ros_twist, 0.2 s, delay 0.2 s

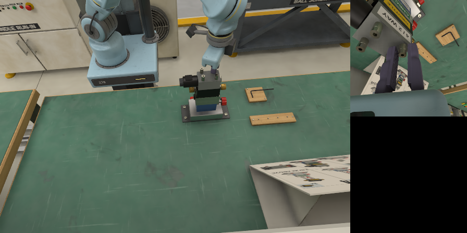R 401 419 215, 0 1 -100, -88 48 0, 15. Base. Camera 873 287 654, -56 -1 -83, 6 100 -5

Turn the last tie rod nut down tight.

twist: {linear: {x: 0.001, y: -0.017, z: 0.004}, angular: {x: 0.02, y: -0.04, z: 2.06}}
gripper: {position: 0.015}
cmd_vel: {linear: {x: 0.000, y: 0.000}, angular: {z: 0.00}}
